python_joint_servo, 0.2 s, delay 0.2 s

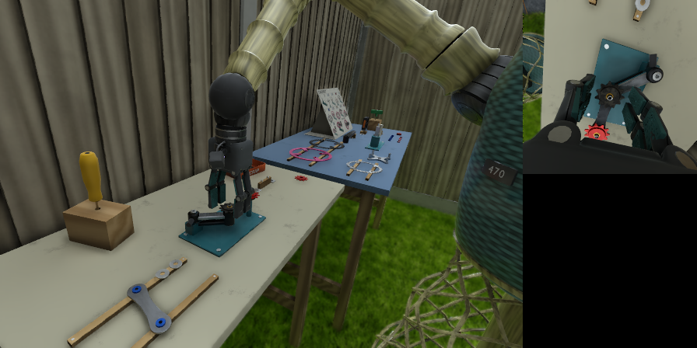R joints 129 25 36 115 -65 -48 4, 663 -116 81, 0 0 -100, 85 -52 0, 58. Torso joints 595. Camera 609 415 369, -2 -93 -38, -100 0 6
arm.servo_j([2.249, 0.441, 0.621, 2.001, -1.134, -0.834, 0.064])
arm.gripper.move(0.058)
torso.move(0.595)

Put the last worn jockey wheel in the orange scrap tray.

arm.gripper.move(0.039)
